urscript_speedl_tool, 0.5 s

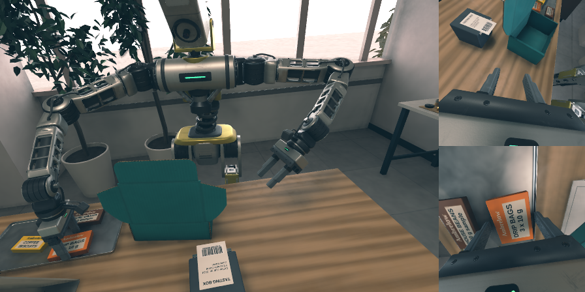R -490 558 457, 0 100 0, 27 0 -96, 91. L 120 426 556, -72 65 -25, -33 0 94, 50. Base. Camera 584, -3 48 88, 100 6 0

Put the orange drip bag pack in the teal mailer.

speedl(in_tool([-0.001, 0.000, 0.003, 0.00, 0.00, 0.00]), a=5) # right
rq_move(93) # right
speedl(in_tool([0.000, 0.000, 0.000, 0.00, 0.00, 0.00]), a=5) # left
rq_move(139) # left
set_base([0.000, 0.000, 0.000])
